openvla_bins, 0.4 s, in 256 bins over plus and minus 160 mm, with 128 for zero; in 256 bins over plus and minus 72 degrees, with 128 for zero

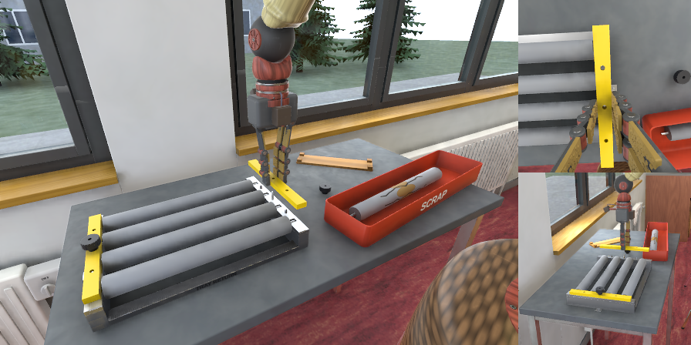R 32 5 624, 3 89 46, 90 -23 37, 21. Camera 1254, -3 -89 -46

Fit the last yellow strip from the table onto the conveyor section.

127 135 131 128 127 128 23
